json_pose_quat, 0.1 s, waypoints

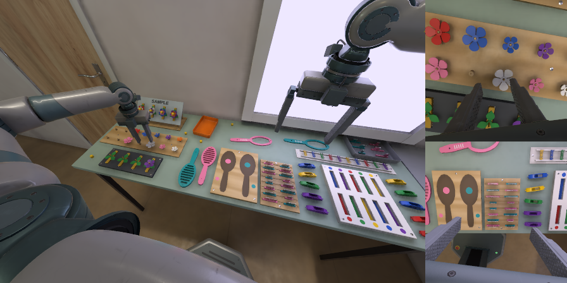R 511 -108 296, 0 0 -100, 0 -100 0, 128. L 468 540 57, -1 -1 -100, 44 -90 1, 51. Base. Camera 129 31 592, 63 25 -74, 36 -93 0
{"right": {"position": [0.511, -0.108, 0.296], "rotation": [0.001, 1.000, 0.000, -0.001], "gripper": 0.128}, "left": {"position": [0.468, 0.540, 0.057], "rotation": [0.004, 0.974, 0.227, -0.004], "gripper": 0.051}, "base": [0.000, 0.000, 0.000]}

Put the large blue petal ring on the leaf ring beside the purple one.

{"right": {"position": [0.511, -0.109, 0.295], "rotation": [0.001, 1.000, -0.001, 0.000]}, "left": {"position": [0.536, 0.604, 0.057], "rotation": [0.000, 0.974, 0.227, 0.001]}}
